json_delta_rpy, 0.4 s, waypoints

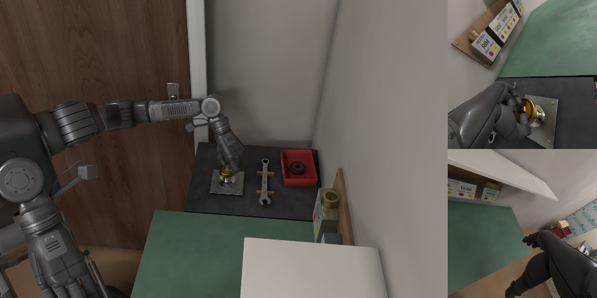R 427 82 378, 0 0 -100, 100 0 0, 96, tips 15 -12 123, 21 106 124, 4 106 125, -13 107 122, -28 104 102. L 94 645 70, -1 -1 -100, -100 -3 1, 9, tips 17 -30 105, 18 -64 106, 6 -44 71, -10 -40 63, -21 -39 57. Base. Camera 884 71 1059, -60 42 -68, 57 82 0

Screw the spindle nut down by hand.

{"right": {"position": {"x": 0.4, "y": 0.1, "z": -0.2}, "rotation": {"roll": 0.0, "pitch": 0.1, "yaw": 0.0}}, "left": {"position": {"x": -2.1, "y": -1.1, "z": 0.6}, "rotation": {"roll": 0.1, "pitch": -0.1, "yaw": 52.3}, "grip": 0.15, "thumb": {"thumb_x": -0.2, "thumb_y": 3.1, "thumb_z": 1.6}, "index": {"index_x": -1.0, "index_y": -4.0, "index_z": 2.0}, "middle": {"middle_x": -0.2, "middle_y": 0.3, "middle_z": 3.6}, "ring": {"ring_x": -0.1, "ring_y": 0.3, "ring_z": 2.7}, "little": {"little_x": -0.2, "little_y": 0.5, "little_z": 2.4}}}
